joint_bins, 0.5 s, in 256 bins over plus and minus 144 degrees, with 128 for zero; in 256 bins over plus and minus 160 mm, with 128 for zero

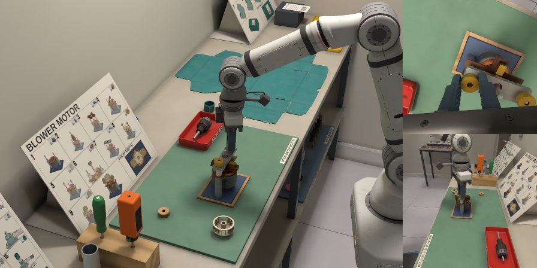R joints 0 14 105 0 60 168, 537 -4 139, 0 0 -100, -21 98 0, 24. Torso joints 344. Camera 421 1345 1067, 12 -82 -55, -99 -14 0

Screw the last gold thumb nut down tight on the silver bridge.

128 128 128 128 128 122 90 128
